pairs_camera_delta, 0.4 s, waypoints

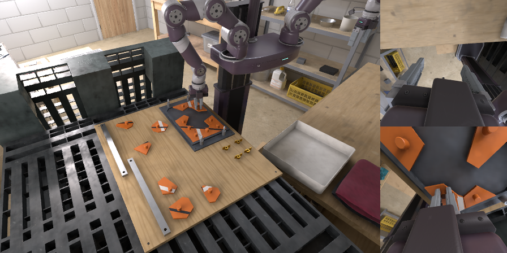R 44 -110 1241, 2 76 65, -99 9 -8, 15. L 899 -455 1227, 2 76 65, -89 30 -33, 94. Base. Camera 1672, -1 -76 -65

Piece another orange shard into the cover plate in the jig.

R: position x=+0 y=+2 z=+5 rotation rx=+0.0 ry=-0.1 rz=+0.1 grip=-15 | L: position x=+0 y=+0 z=+0 rotation rx=-0.1 ry=+0.0 rz=+0.0 | base forward=+0 left=+0 turn_left=+0.0
